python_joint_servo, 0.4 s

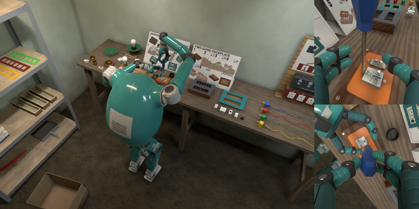R joints 116 26 -71 72 99 -96 97, 494 65 1039, 2 1 -100, 91 -41 1, 15, tips 0 -16 145, 12 17 146, -12 16 146. L joints 31 38 -13 113 82 -52 51, 491 68 914, 37 -87 -33, -92 -39 -1, 49, tips 0 34 145, 12 -32 146, -12 -32 146. Torso joints 450. Base. Camera -874 -666 2171, 59 34 -73, 50 -87 0
right.servo_j([2.030, 0.450, -1.240, 1.259, 1.726, -1.681, 1.687])
right.gripper.move(0.015)
right.move_thumb(0.000, -0.016, 0.145)
right.move_index(0.012, 0.017, 0.146)
right.move_middle(-0.012, 0.016, 0.146)
left.servo_j([0.544, 0.658, -0.232, 1.965, 1.432, -0.911, 0.894])
left.gripper.move(0.049)
left.move_thumb(0.000, 0.034, 0.145)
left.move_index(0.012, -0.032, 0.146)
left.move_middle(-0.012, -0.032, 0.146)
torso.move(0.450)
base.move(0.000, 0.000, 0.000)

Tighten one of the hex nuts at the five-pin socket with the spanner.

right.servo_j([2.056, 0.446, -1.274, 1.242, 1.754, -1.667, 2.424])
right.gripper.move(0.000)
right.move_thumb(0.000, -0.004, 0.140)
right.move_index(0.012, 0.006, 0.142)
right.move_middle(-0.012, 0.008, 0.143)
left.servo_j([0.548, 0.660, -0.230, 1.969, 1.431, -0.912, 0.900])
left.gripper.move(0.050)
left.move_index(0.012, -0.033, 0.146)
left.move_middle(-0.012, -0.033, 0.146)
torso.move(0.449)
